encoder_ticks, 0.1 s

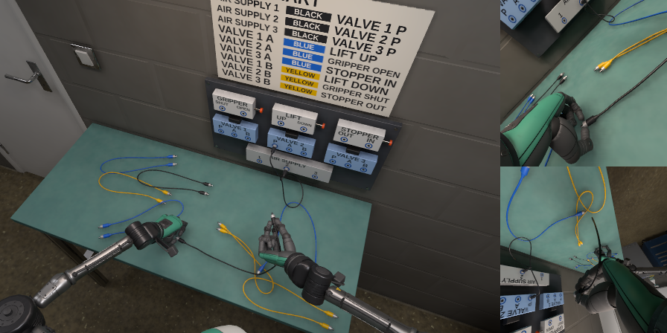R joints 137 44 -110 125 67 -29 -84, 524 37 265, 89 46 1, -26 53 -81, 4, tips 14 37 125, 24 55 126, 6 56 126, -10 43 57, -22 42 52. L joints 94 90 -95 115 71 -44 22, 498 363 3, -1 1 -100, -98 20 1, 6, tips 18 -31 106, 19 -61 107, 6 -44 73, -10 -40 65, -21 -39 58. Torso joints 182. Base. Camera 102 -47 1104, 56 20 -80, 33 -94 -1
3610,2549,792,3474,2815,1718,1090,4,14,37,125,24,55,126,6,56,126,-10,43,57,-22,42,52,3123,3067,964,3362,2858,1549,2293,6,18,-31,106,19,-61,107,6,-44,73,-10,-40,65,-21,-39,58,182,0,0,2048

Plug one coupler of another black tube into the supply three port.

3610,2549,792,3474,2816,1718,1090,0,15,47,122,23,49,123,6,51,124,-10,43,57,-22,42,52,3144,3077,997,3373,2894,1502,2273,11,18,-28,106,18,-66,108,6,-44,74,-10,-40,64,-21,-39,59,182,0,0,2048
